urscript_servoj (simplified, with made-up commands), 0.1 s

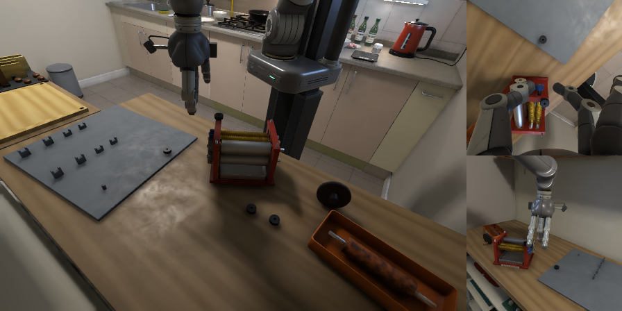R joints -70 31 -63 111 14 69 95, 517 160 193, -1 0 -100, -53 -85 1, 34, tips 0 -30 176, 30 125 157, 0 27 178, -30 125 156. Torso joints 791. Base. Camera 745 682 480, -45 -62 -65, -84 54 7
servoj([-1.2146, 0.5446, -1.0964, 1.9372, 0.2382, 1.2029, 1.6626])
rq_move(197)
set_thumb([0.000, -0.030, 0.176])
set_index([0.030, 0.125, 0.157])
set_middle([0.000, 0.027, 0.178])
set_ring([-0.030, 0.125, 0.156])
set_torso([0.791])
set_base([0.000, 0.000, 0.0000])

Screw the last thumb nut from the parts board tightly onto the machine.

servoj([-1.0316, 0.5316, -0.9391, 1.8746, 0.1938, 1.1685, 1.2804])
set_thumb([0.000, -0.031, 0.176])
set_index([0.030, 0.124, 0.158])
set_middle([0.000, 0.028, 0.177])
set_ring([-0.030, 0.125, 0.157])
set_base([0.000, 0.000, -0.0001])
